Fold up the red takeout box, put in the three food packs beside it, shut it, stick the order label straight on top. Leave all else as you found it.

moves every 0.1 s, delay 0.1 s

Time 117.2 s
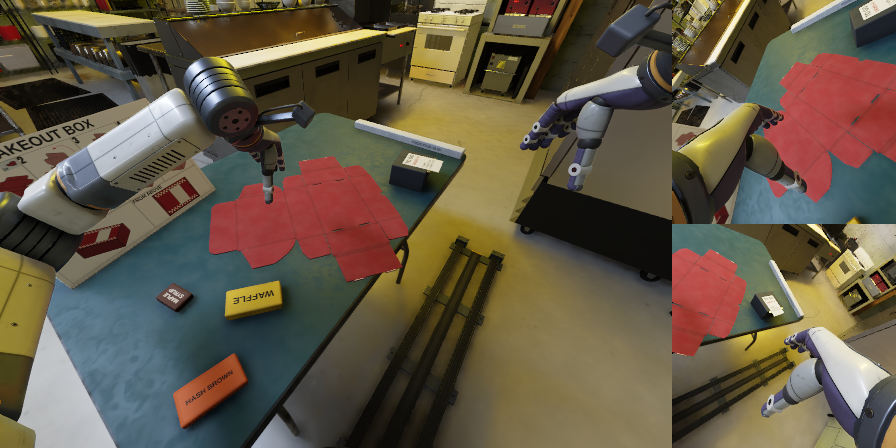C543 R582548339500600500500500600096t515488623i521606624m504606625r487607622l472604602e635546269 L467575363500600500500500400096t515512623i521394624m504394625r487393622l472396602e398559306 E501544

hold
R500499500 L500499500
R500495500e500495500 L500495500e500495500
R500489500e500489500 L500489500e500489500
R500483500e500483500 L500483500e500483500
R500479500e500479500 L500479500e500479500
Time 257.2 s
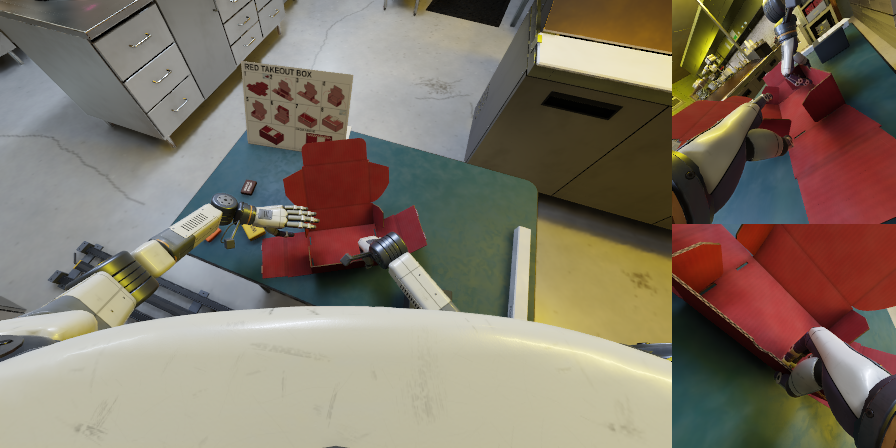C562 R524696320505596474476526593000t515536623i517550624m505550624r487547621l472549609e573630242 L462689343539592502408539495080t522446619i527356597m504347602r482353595l462377585e405611279 E500562

Lt501499500
L500501500t501500500
hold
Lt501502501
L501504501500501498500t501501501
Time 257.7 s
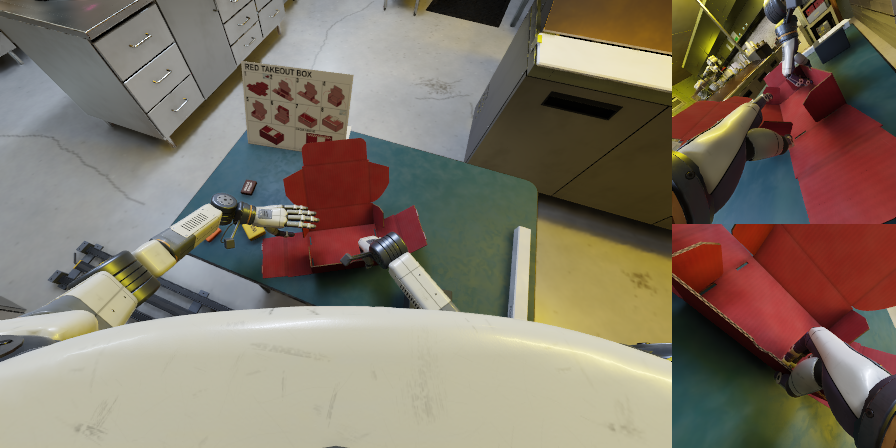C562 R525696320505596474476526593000t515536623i517550624m505550624r487547621l472549609e573630242 L463689343539592502408539495079t523446618i527356597m504347602r482353595l462377585e404611279 E500562

L502510503501503493500t501501501
L502515504502503490500t501502501
L503514504503503490500t501502501
L502513504502502493500t501501500
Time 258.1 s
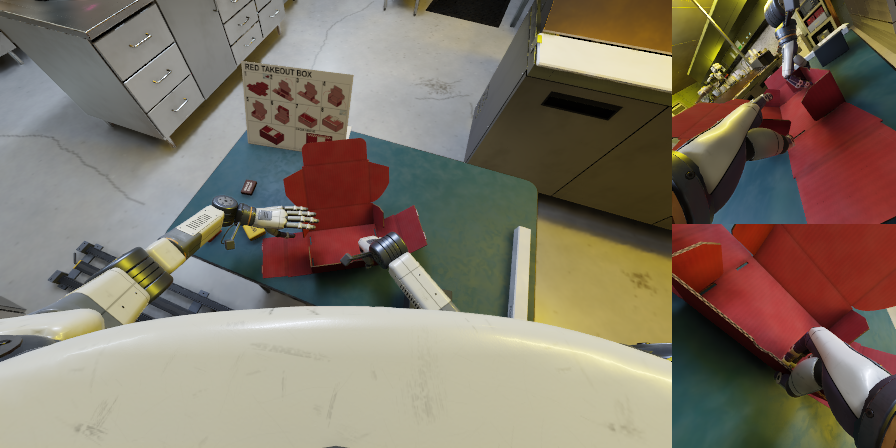C562 R525696320505596474476526593000t515536623i517550624m505550624r487547621l472549609e573630242 L463691344546589502411546498081t524447619i527356597m504347602r482353595l462377585e411612282 E500562

L502511503502502494500
L503511496501502495500t501499499
L504511487t501498499
L503509479
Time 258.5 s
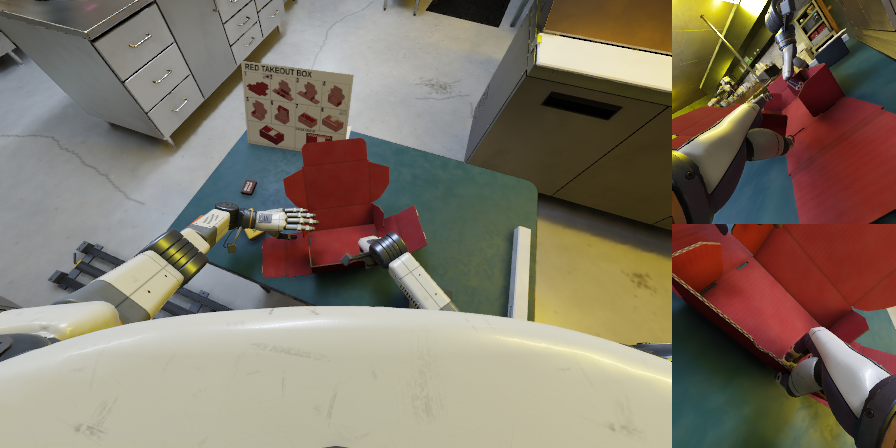C562 R524696320505596474476527593000t515536623i517550624m505550624r487547621l472549609e573630242 L465696344555584503416555502081t526448619i527356597m504347602r482353595l462377585e426612291 E500562

L502505475
L501502475t501500500r501498496e464510463
L503502477r501497495l499500500e473506472
L503504481t501501500r500497496l498501500
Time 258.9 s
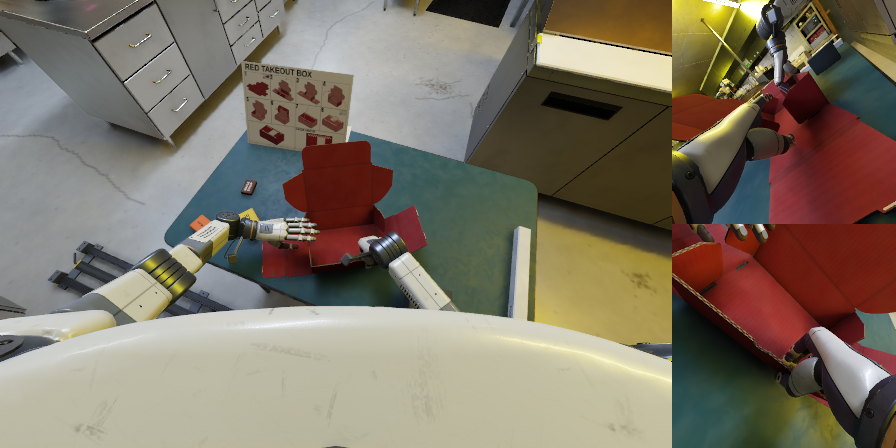C562 R525696320506596474476526593000t515536623i517550624m505550624r487547621l472549609e574630242 L466697336554584503416554502080t526446619i527356597m504347602r482353595l462377585e417616281 E500562

L503504485t501501500r500498497l496501500
L501504489r499499499l496501500
L501504491t501500500r500502503l498501501
L501503494r500504505l501501501
